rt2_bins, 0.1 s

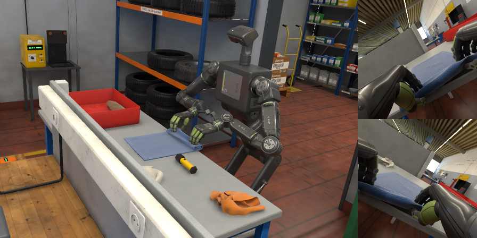R 395 -80 883, 51 18 -84, 86 -1 51, 11, tips 16 36 122, 21 62 125, 4 63 125, -12 61 122, -28 62 109. L 391 72 883, 49 -18 -85, -87 0 -50, 20, tips 15 -15 124, 21 -50 125, 4 -50 126, -13 -49 122, -28 -52 109. Base. Camera 1439 1481 1670, -52 -78 -36, -84 53 8

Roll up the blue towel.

0 130 128 130 127 141 128 255 128 129 128 128 128 128 128 127 128 128 128 128 128 128 128 130 128 130 127 142 128 214 128 124 128 128 127 128 128 128 128 128 128 128 128 128 128 128 128 128
